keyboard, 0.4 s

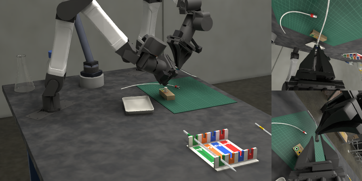R 123 467 1675, 66 43 62, 66 -72 -21, 23. L 156 480 1700, -45 81 -38, 67 2 -74, 8. Camera 581, -1 32 95, 100 2 0

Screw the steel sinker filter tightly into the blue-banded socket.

R> a1 f2 s2 k33 q21 l31 L> x8
